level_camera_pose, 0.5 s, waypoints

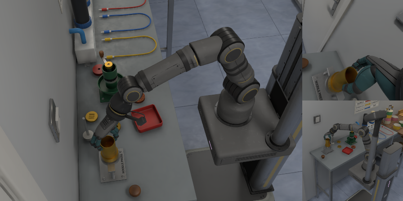R -150 961 580, 1 100 1, -84 1 -54, 42, tips 11 12 104, 18 66 105, 3 66 105. Base. Camera 1118, -1 79 62, 100 1 0
R462740395501600501416501446042t500500500i500500500m500500500 B500500500

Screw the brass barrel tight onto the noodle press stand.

R462740395501600500418500557028t503505500i500495500m500497500
